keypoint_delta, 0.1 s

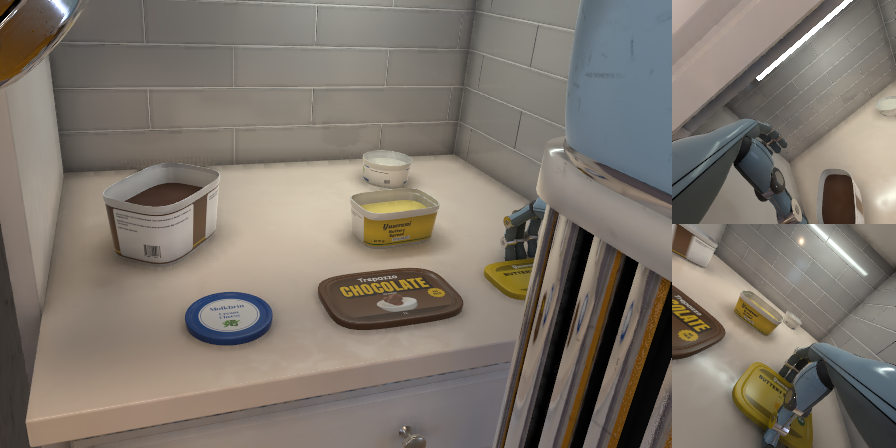R 299 374 729, 0 100 1, -33 -1 94, 91, tips 16 30 127, 25 138 127, 6 138 127, -11 136 122, -28 137 106. L -192 33 708, 0 100 0, 33 0 -94, 108, tips 16 -23 126, 25 -155 127, 7 -155 127, -11 -156 122, -28 -156 103. Camera 1284, 3 41 91, 100 -7 0

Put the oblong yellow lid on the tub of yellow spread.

R500501500499498503502500494t500502500i500499500m500500501r500500500l500501499 L500500501
